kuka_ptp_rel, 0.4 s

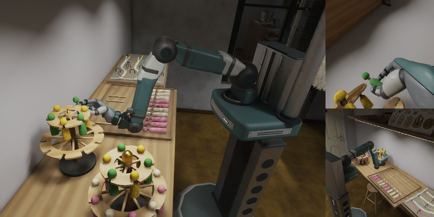R joints 6 68 100 -102 86, 709 -34 203, 80 52 29, 44 -85 29, 9, tips 17 30 124, 15 63 126, 7 45 62. Torso joints 708. Base. Camera 568 741 658, -20 -83 -51, -98 20 6

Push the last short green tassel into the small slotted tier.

PTP_REL {A1 -1.36, A2 1.61, A3 -2.57, A4 -0.94, A5 -1.78}
GRIP(0.0)
